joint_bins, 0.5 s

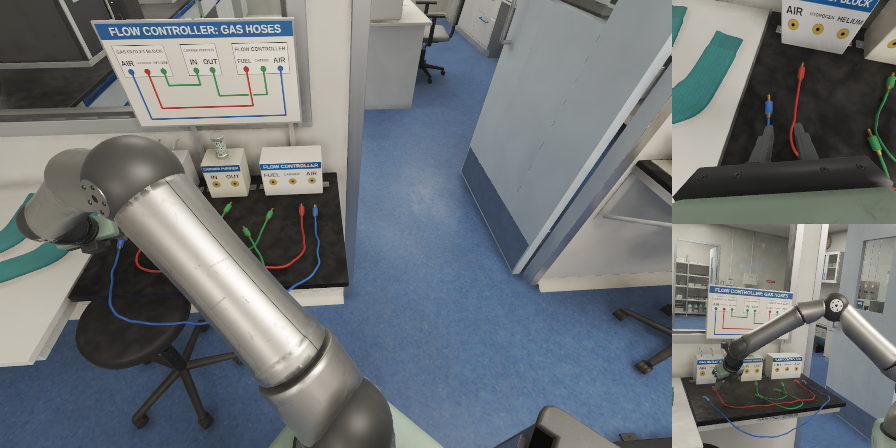R joints 0 46 16 82 -58 43 79, 738 28 88, 45 -34 -82, -51 -86 7, 29. Torso joints 461. Base. Camera -16 88 674, 45 -54 -71, -77 -64 0

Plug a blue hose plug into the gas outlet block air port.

115 142 118 110 122 125 155 67 128 128 128 128
